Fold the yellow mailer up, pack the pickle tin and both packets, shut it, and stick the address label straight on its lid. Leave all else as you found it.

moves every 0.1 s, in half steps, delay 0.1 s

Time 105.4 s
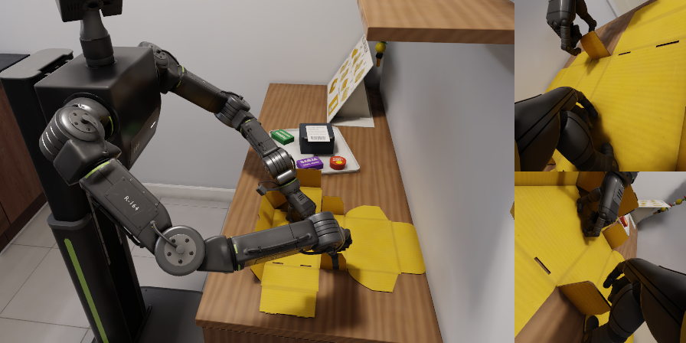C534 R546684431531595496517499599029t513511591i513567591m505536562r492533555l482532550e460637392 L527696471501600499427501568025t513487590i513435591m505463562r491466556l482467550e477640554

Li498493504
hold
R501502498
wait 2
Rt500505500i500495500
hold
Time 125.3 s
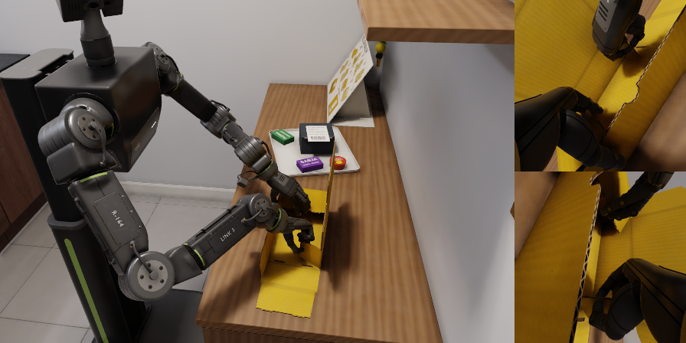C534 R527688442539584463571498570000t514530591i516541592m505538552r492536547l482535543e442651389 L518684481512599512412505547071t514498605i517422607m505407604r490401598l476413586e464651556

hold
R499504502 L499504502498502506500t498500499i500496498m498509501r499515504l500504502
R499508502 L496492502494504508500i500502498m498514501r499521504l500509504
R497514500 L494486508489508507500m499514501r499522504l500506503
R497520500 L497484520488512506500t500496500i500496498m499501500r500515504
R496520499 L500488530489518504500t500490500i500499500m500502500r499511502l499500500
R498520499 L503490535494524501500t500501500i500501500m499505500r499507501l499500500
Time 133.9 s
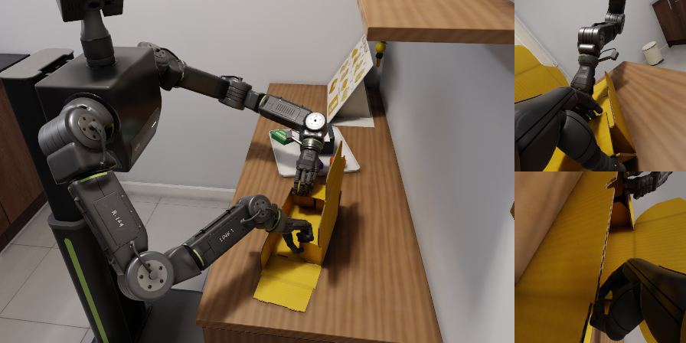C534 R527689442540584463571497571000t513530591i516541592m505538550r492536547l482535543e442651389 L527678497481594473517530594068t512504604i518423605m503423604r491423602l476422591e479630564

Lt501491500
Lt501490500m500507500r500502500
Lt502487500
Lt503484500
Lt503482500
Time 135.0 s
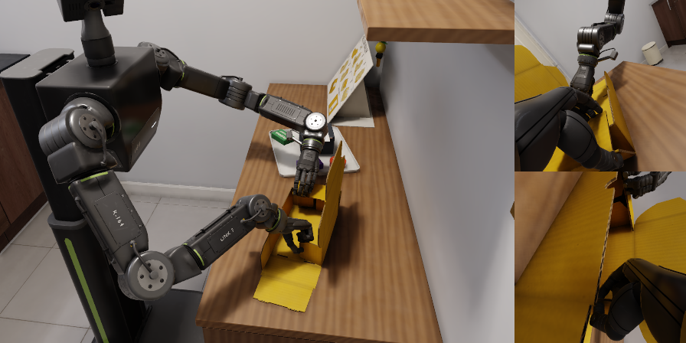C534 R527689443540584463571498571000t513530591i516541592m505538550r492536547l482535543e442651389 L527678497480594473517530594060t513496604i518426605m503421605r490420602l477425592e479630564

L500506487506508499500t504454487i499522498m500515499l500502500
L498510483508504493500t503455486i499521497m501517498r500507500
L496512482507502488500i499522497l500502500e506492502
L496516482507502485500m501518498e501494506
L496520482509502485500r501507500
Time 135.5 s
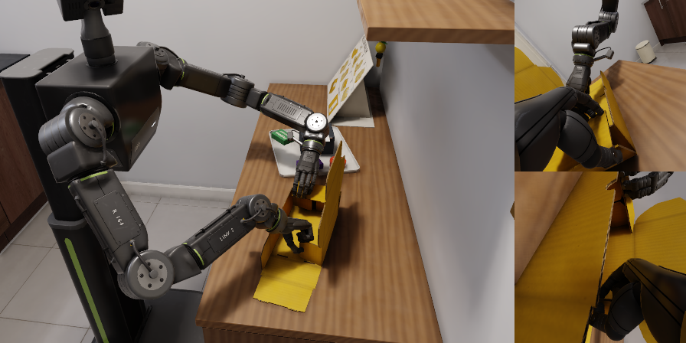C534 R527689443540584463571498571000t513530591i516541592m505538550r492536547l482535543e442651389 L527679496484596477523526594055t514492604i518427605m503421605r489421602l477428592e481627563

L496522482513502483500
L496526482517502481500t501459487i499524497m500519498r500507500
L498528483520502480500t502458486i499523497m500517498
L498528486
L499530489511500493500t502458486r500506500
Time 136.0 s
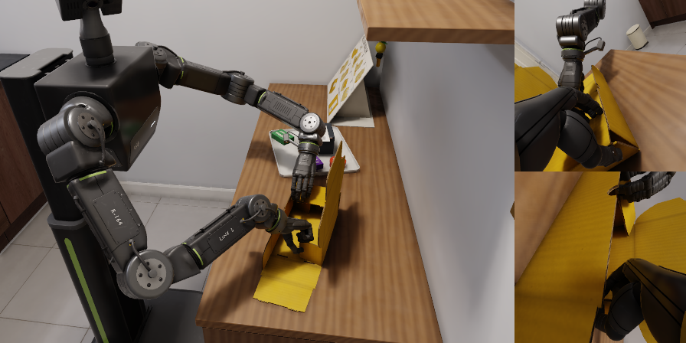C534 R527689442540584462571498571000t513530591i516542592m505538550r492536547l482535543e442651389 L526679494496599486527514595055t515492604i518427605m504422605r490425602l477428592e481626565

L500530490t501460489i499520499m500515499r500506500
Lt500463490i499518499m500514499
Lt500464491i499517499m500513499
Lt500465492
L501526493504498501500t501458488i499520499m500514499r500506500
L501518498496498505500t501456486i499521498m500515499
L503510502488498509500r500507500
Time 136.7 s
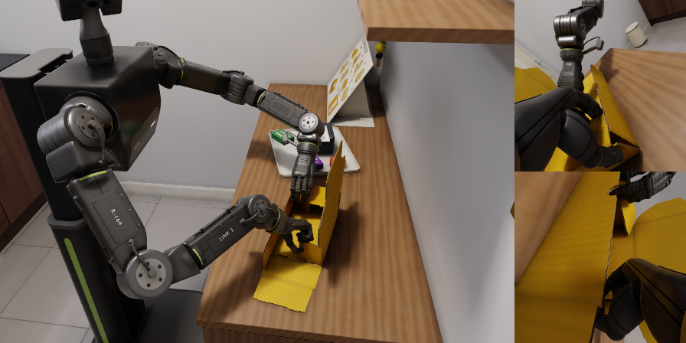C534 R527689442540584463571497571000t513530591i516542592m505538550r492536547l482535543e442651389 L526680494495599484527517595055t516493604i518428605m504423605r490427602l477428592e481626565

L504502505481498511500m500515498
L503498502483498509500
L501498498491498505500
L499502494500498500500i499523497m500517497
L499504492506498495500
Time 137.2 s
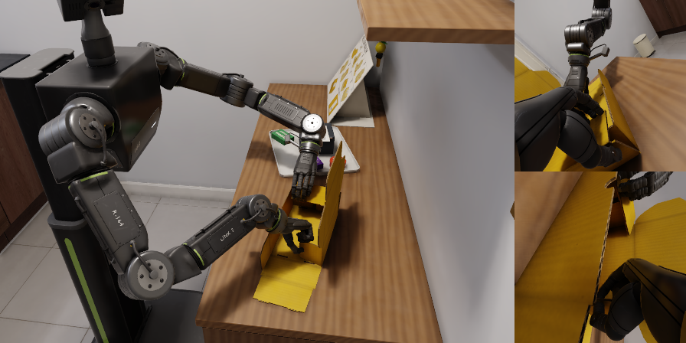C534 R527689443540584463571498571000t513530591i516541592m505538550r492536547l482535543e442651389 L526679495490597477526525593054t515491604i518427605m504421606r490428602l477428592e480628565

L499506492512500491500
L499512489517500491500
L499514489517500491500
L499514492
Lm500516498r500506500
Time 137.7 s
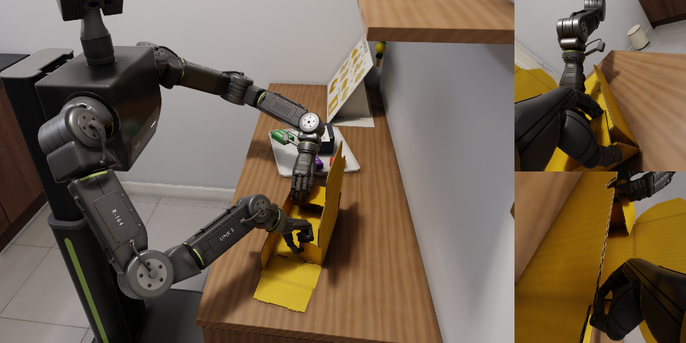C534 R527689442540584463571498571000t513530591i516541592m505538550r492536547l482535543e442651389 L526679494496599483527517595055t515492604i518428605m504422606r490429601l477428592e480626566

hold
hold
L499508494502498504500t500477496i500511499m500508499r500503500
L498502496497498508500t500500501i500500501m500500501r500500501
L498502493t500501500i500499500m500499500r500499500l500499500
L497502490505498504500i500498500m500498500r500498500
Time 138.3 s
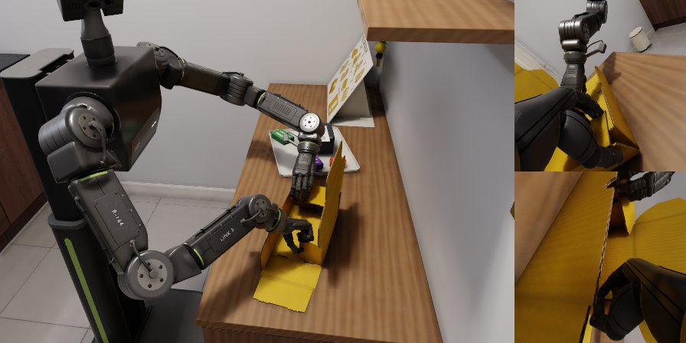C534 R527689443540584463571498571000t513530591i516541592m505538550r492536547l482535543e442651389 L526679494493598480526521594058t515496605i518428605m504422606r490429602l477428592e480627566

L497504488514498498500t498497500i500502500m500501499r500500501
L495506486519500495500t498498500m500504499r500501501
L494508485525500491500
L495512484527500491500t499491500i500503500m499500500r500502500l500501500
L494514485529500492500t500484500i500505500m500501500e518482486
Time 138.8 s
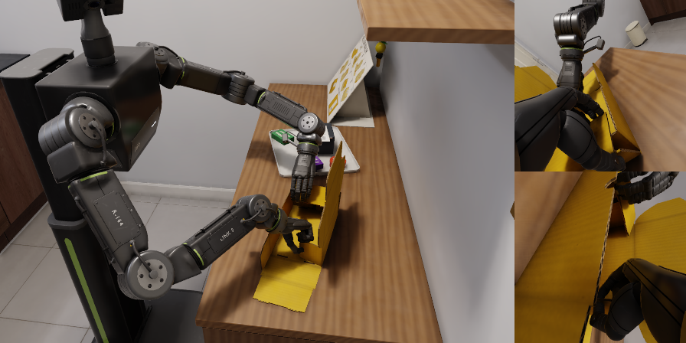C534 R527689442540584463571498571000t513530591i516541592m505538550r492536547l482535543e442651389 L526679493497600491526509596061t513500604i518429605m503424605r490429602l477428592e481625565

L495518486528500494500t500478499i500508500m500502500e519482485
L496514489521500496500
L496512492512500497500
hold
hold
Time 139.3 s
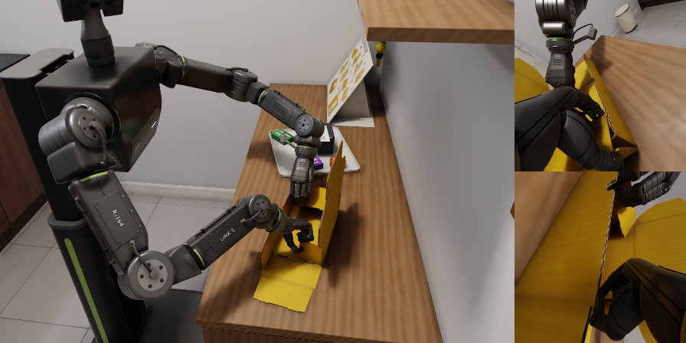C534 R527689443540584463571498571000t513530591i516541592m505538550r492536547l482535543e442651389 L525680492500600503526497597057t513497604i518429605m503424605r490429602l477429592e484622564

hold
L500504497495500504500t501473497i500512499m500504500
L500500500488500506500t502464494i499516498m500507500
L500500497492500504500i499517498
L498502493503500500500t502467494m500509499r500504500l500503500
L497506488515500494500t502471495i500515498m500509499
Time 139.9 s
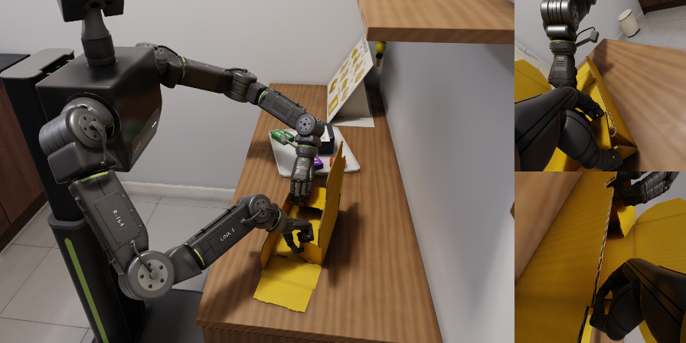C534 R527689443540584463571498571000t513530591i516541592m505538550r492536547l482535543e442651389 L525680493498600498526502597054t513494604i518430605m503424606r490429602l477429592e483623564

L497510485521500493500t502475497i500513499m500508499
L495510486518500493500t501478498i500511499m500507499
Lt501481498i499509499m500505499
Lt500484499i499507499m500503499
Lt500486500i500505500m500502500r500502500
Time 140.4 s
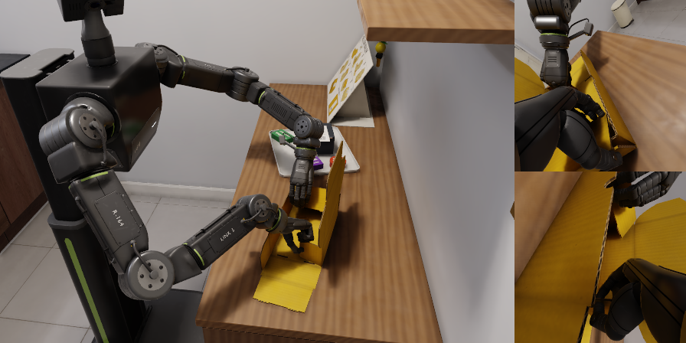C534 R527689443540584463571498571000t513530591i516541592m505538550r492536547l482535543e442651389 L525681492502600508526491596054t513495604i518432605m503425605r490431602l477432592e484622563

Lt500487500i500504500
Lt501486500r500501500
Lt501484500i500505500
R499512494 L500504497499500502500t502474497i500510499m500504499
R502506494 L502504501496500502500t503463493i500516498m500508499
R505502494 L503506502493500502500t503462492
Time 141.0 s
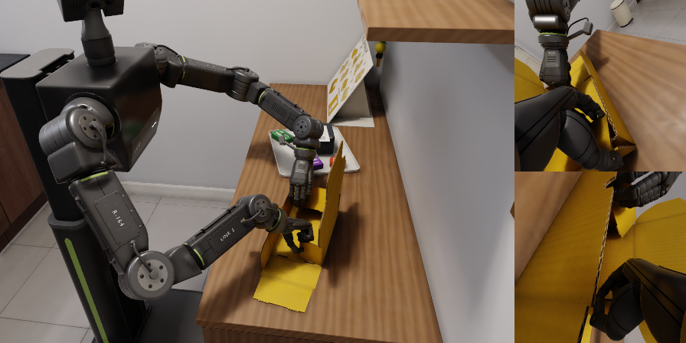C534 R527689442540584463571498571000t513530591i516541592m505538550r492536547l482535543e442651389 L525681492502600508526492596054t513495604i518432605m503426605r490431602l477432592e484622563

L502510501i499520497m500509499r500503500l500501500
L502516501501502498500t502467490i499520496m500509499r500505500l500504500
L500522500508502496500t502470491i499521496
L500524500511502493500t501473492i499519496m500508499l500502500
Lt501478495i499515498m500506500
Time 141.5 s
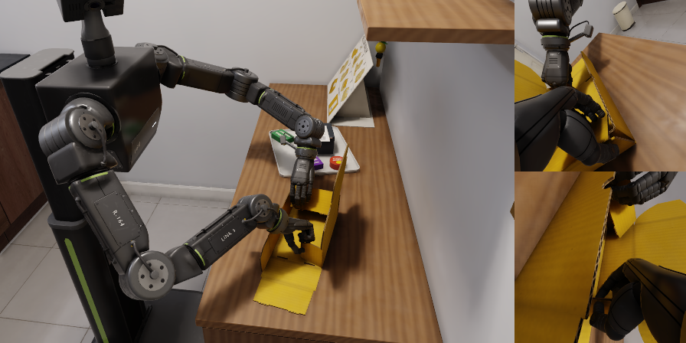C534 R528689442540584462571498570000t513530591i516541592m505538551r492536547l482535543e442651389 L526681492502600505527494596043t514486604i518433605m503429605r490434602l477435592e484622563

Lt500484497i499511499m500503500r500502500
Lt499490499i499508500m500501500
Lt499493499i499506500r500501500
hold
hold
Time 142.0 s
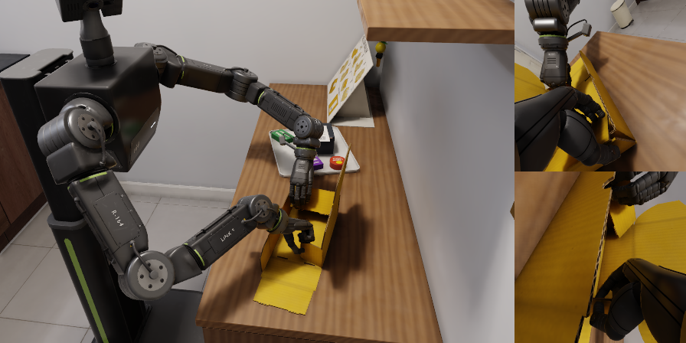C534 R528689442540584463571498570000t513530591i516541592m505538551r492536547l482535543e442651389 L526681492503600506527493596044t514488604i518433605m503430605r490435602l477435592e484622563

L500514503499498504500
L499506502491496508500
L497508500
L495512496502498501500
L495518494515500494500
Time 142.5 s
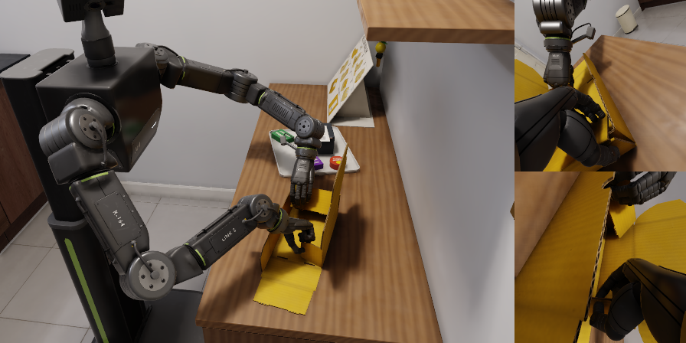C534 R528689442539584462571498570000t513530591i516541592m505538551r492536547l482535543e442651389 L526681492500600501526499597044t513489604i518434605m503430605r490434602l477435592e483624564

L496524492523502490500
L498530493525502487500
L498536496524502488500
L500536500519502492500
L500536503t500486499r500501500
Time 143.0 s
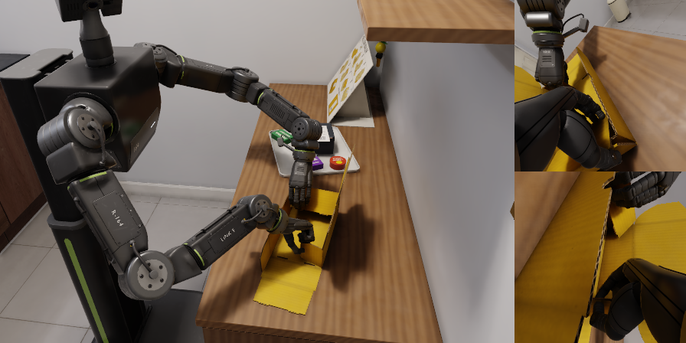C534 R528689442540584463571498570000t513530591i516541592m505538551r492536547l482535543e442651389 L525682490506599512526486595048t513494604i518437603m503431605r490435602l477435592e485622561

Lt501483499i500504501
hold
Lt501480498i500505501m500501500r500502500
hold
L499530504510500497500t501478498i500506502
R500508500 L499522504506500499500
L499516504503500500500t501476497i500507501m500502500
L500512503500500500500t501475497i500508501m500502500r500503499
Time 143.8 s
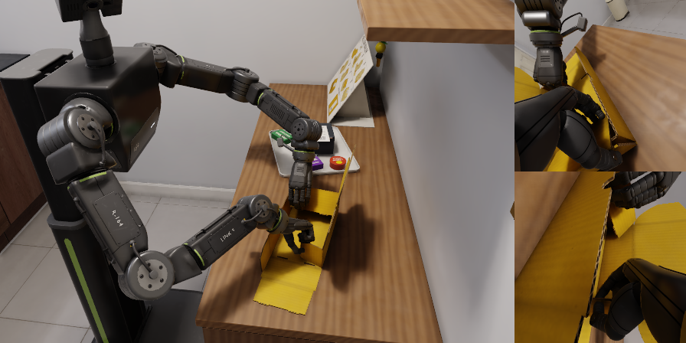C534 R528689442540584463571498570000t513530591i516541592m505538551r492536547l482535543e442651389 L525682490506599512527487595047t513493604i518436604m503431605r490436602l477435592e485622562

L499512502t501475496i500510500m500502500
L498512499503500500500t501474496m500503500
Lt501476496r500502500
Lt501479497i499509499m500501500
Lt500483498i500507500r500501500
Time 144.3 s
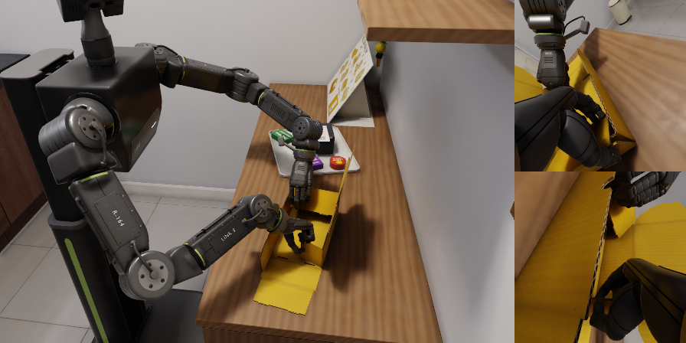C534 R528689442540584462571498570000t513530591i516541592m505538551r492536547l482535543e442651389 L525681491505599509527490596045t513492604i518435605m503432605r490438602l477435592e484622562

Lt500486499i500505500m500499500
L498512499t500488499i500504500
L497510498
L497508498t500488499m500499500
L497506498
L496506495
Lt500488499
L496510495507500498500
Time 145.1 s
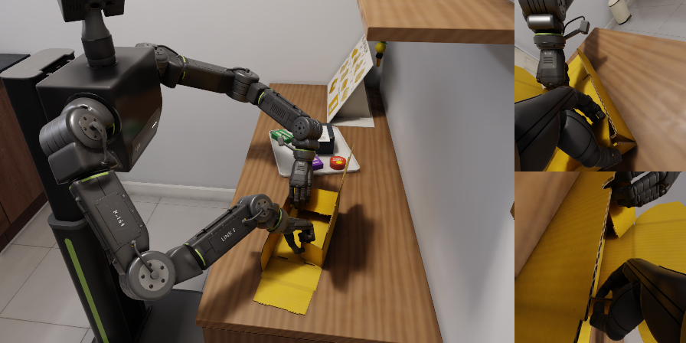C534 R528689442540584462571498570000t513530591i516541592m505538551r492536547l482535543e442651389 L525681491505599510527489596047t513492604i518436605m503430605r490438602l477435592e484622562

L496514495e506494492
L497516498507500498500e506496492
L497518498
hold
hold
R502504497
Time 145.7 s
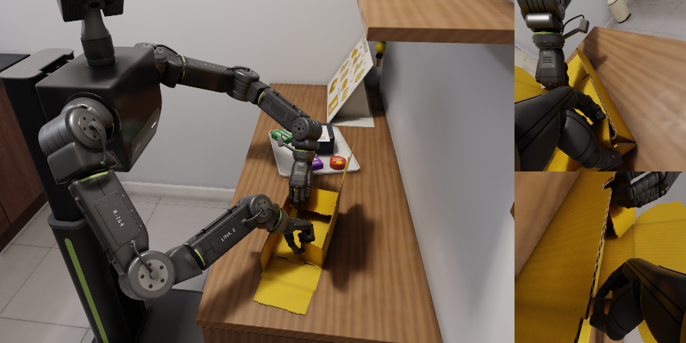C534 R528689442540584463571498570000t513530591i516541592m505538551r492536547l482535543e442651389 L525681490505599510527489596047t513494604i518437604m503430605r490438602l477435592e485621562

R504500495 L497516500
R505498494 L499518502
R505496494 L499520502
L499522502504500498500
L499524502503500500500
L499526504
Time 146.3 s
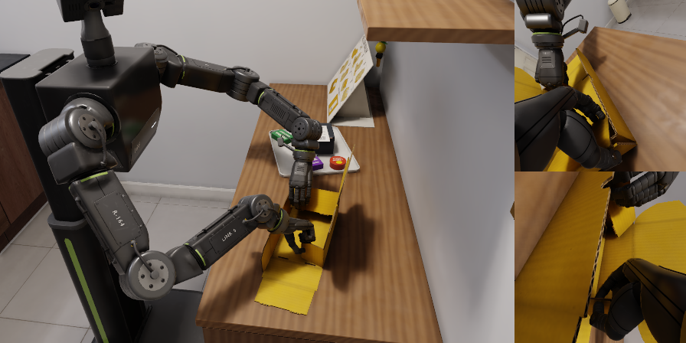C534 R528688442539584463571498570000t513531591i516541592m505538551r492536547l482535543e442651389 L525682490505599510526489596047t513493604i518436604m503430605r490438602l477435592e485622562

L499528504503500500500
hold
hold
hold
R501504498 L501520508504500501500t500489500i500502501r500498501l500499500
R498512499 L500514513502498501500t500493500i500498501m500499500r500495501l500497500
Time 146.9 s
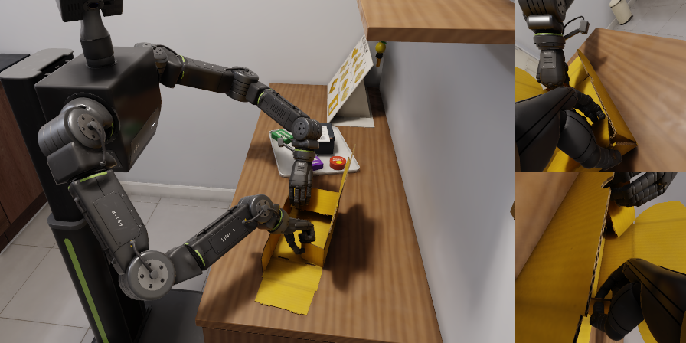C534 R528688442540584463571498570000t513531591i516541592m505538551r492536547l482535543e442651389 L525682490505600508526491596047t513493604i518436604m503430605r490438601l477435592e484622562

R497516498 L503508515499498502500t500498500i500495501r500492501l501496500
R496518499 L503502515496500502500t500501500i500495501r500493500l500494500
L505498514496500502500i500496501r500494500l500495500
L503496512496500502500r500497500
Lm500504500r500499500
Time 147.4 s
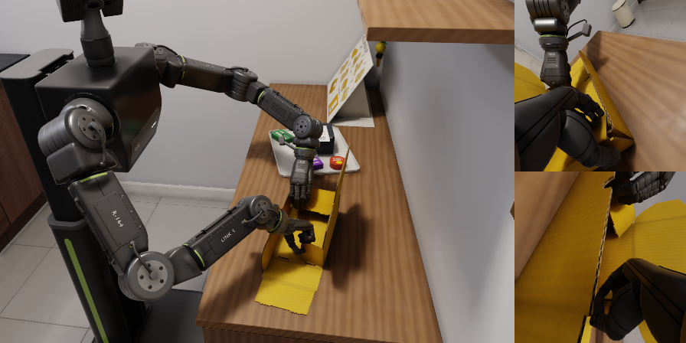C534 R528689442540584463571497570000t513530591i516541592m505538551r492536547l482535543e442651389 L526681492503600504526495596052t513491604i518428605m503426605r490429602l477428592e483622564

Lm500505500
hold
Li500502500m500506500
hold
Li500502500m501507500
R498514499 Li500502500
R502506497 Lm501508499
R505502496 Li500502499
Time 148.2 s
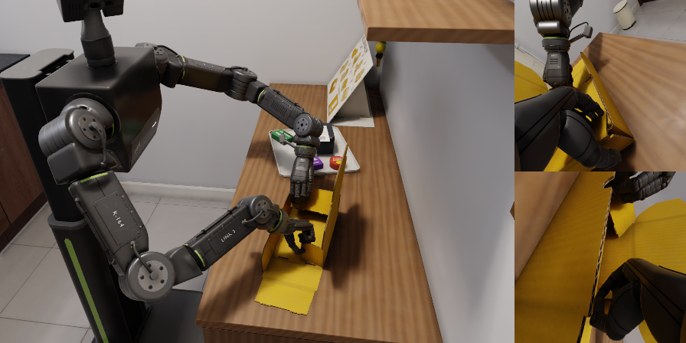C534 R528689442540584463571498570000t513530591i516541592m505538551r492536547l482535543e442651389 L526681493503600503526496596051t513492604i518429606m504427606r490429602l477427592e483622565

R505498496 Lm500508499
R505496496 Lm500508499
Li500501500
Li500500501m500508499
Li500499501m500508500
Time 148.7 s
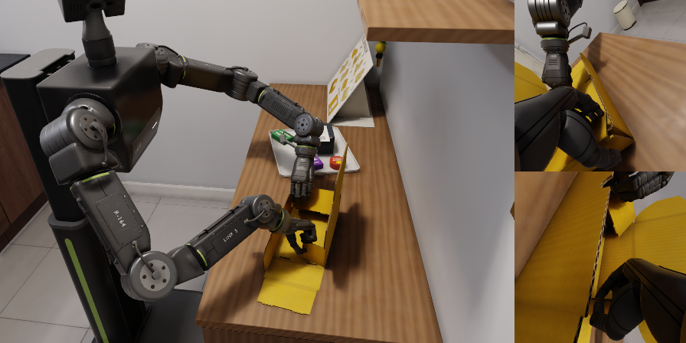C534 R529688442539584463571498571000t513531591i516541592m505538551r492536547l482535543e443651389 L526680493503600503526496596050t513492604i518430605m503429605r490429602l477427592e483622565

hold
hold
R500506497
R498512499
R497516498 L499502507500498500500
R496518499 L502502514499496502500
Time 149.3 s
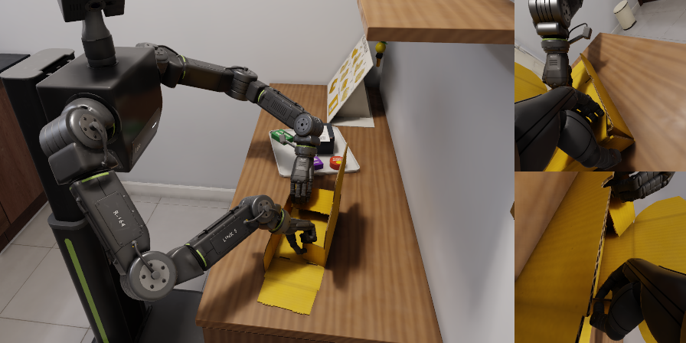C534 R529689441540584463571497571000t513531591i516541592m505538551r492536547l482535543e442651389 L526680493503600503526496596050t513492604i518429606m503429606r490429602l477427592e483622565

L504500521496496502500
L507498523493498502500
L508498526490498503500m500509498
L509498527489498504500m500510498
L509498527489498504500
